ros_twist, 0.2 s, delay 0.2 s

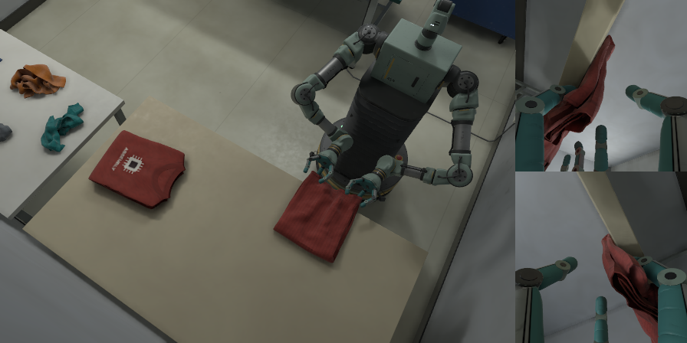R 622 -97 40, 100 -6 0, 5 87 -49, 72, tips 0 -44 147, 39 22 147, -38 22 147. L 613 98 40, 98 -19 0, 17 85 50, 74, tips 0 46 147, 39 -22 146, -38 -22 147. Base. Camera 1351 81 1506, -38 -24 -90, -57 82 2

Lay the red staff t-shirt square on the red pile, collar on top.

right_twist: {linear: {x: 0.002, y: -0.001, z: -0.011}, angular: {x: 0.00, y: 0.00, z: 0.00}}
right_gripper: {position: 0.054}
right_thumb: {thumb_x: 0.000, thumb_y: 0.014, thumb_z: 0.004}
right_index: {index_x: -0.010, index_y: -0.002, index_z: 0.004}
right_middle: {middle_x: 0.010, middle_y: -0.002, middle_z: 0.004}
left_twist: {linear: {x: 0.001, y: 0.004, z: -0.011}, angular: {x: 0.00, y: 0.00, z: 0.00}}
left_gripper: {position: 0.054}
left_thumb: {thumb_x: 0.000, thumb_y: -0.019, thumb_z: 0.000}
left_index: {index_x: -0.013, index_y: 0.007, index_z: 0.000}
left_middle: {middle_x: 0.013, middle_y: 0.008, middle_z: -0.001}
cmd_vel: {linear: {x: 0.000, y: 0.000}, angular: {z: 0.00}}
